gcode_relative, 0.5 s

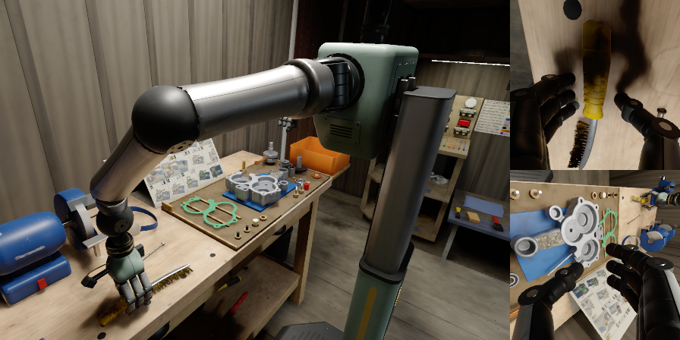R 426 -243 305, 0 71 -70, 0 70 71, 27, tips 0 -23 145, 23 22 147, 0 22 147, -23 22 147. L 367 580 25, -1 0 -100, 100 1 -1, 48, tips 0 34 145, 23 -32 147, 0 -32 146, -23 -32 147. Base. Camera -198 833 632, 54 -74 -40, -80 -60 4

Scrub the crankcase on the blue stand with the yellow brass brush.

T1 G91 G1 X0.0 Y0.0 Z0.0 A0.0 B0.0 C0.0 S28.0
T2 G91 G1 X-0.5 Y0.3 Z-1.8 A0.0 B0.0 C0.0 S47.9
